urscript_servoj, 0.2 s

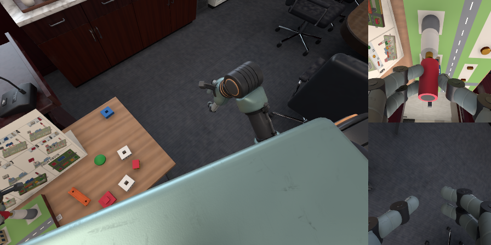R joints -6 17 139 15 -104 43, 424 -265 305, 45 0 -89, 77 -50 39, 27, tips 0 -23 145, 12 22 146, -12 22 146. L joints -10 48 100 20 -99 25, 339 570 176, -16 47 -87, -94 -33 -1, 16, tips 0 17 144, 12 -15 146, -12 -16 146. Torso joints 888. Base. Camera 110 -22 830, 43 -18 -89, -38 -92 0
servoj([-0.1076, 0.2941, 2.4306, 0.2543, -1.8218, 0.7557]) # right
rq_move(200) # right
set_thumb([0.000, -0.023, 0.145]) # right
set_index([0.012, 0.022, 0.146]) # right
set_middle([-0.012, 0.022, 0.146]) # right
servoj([-0.1754, 0.8319, 1.7379, 0.3428, -1.7363, 0.4414]) # left
rq_move(223) # left
set_thumb([0.000, 0.017, 0.144]) # left
set_index([0.012, -0.015, 0.146]) # left
set_middle([-0.012, -0.016, 0.146]) # left
set_torso([0.888])
set_base([0.000, 0.000, 0.0000])

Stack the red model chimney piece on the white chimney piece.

servoj([-0.1079, 0.2930, 2.4316, 0.2530, -1.8226, 0.7550]) # right
servoj([-0.1710, 0.8343, 1.7268, 0.3499, -1.7392, 0.4457]) # left
rq_move(252) # left
set_thumb([0.000, -0.001, 0.136]) # left
set_index([0.012, -0.001, 0.140]) # left
set_middle([-0.012, -0.001, 0.140]) # left
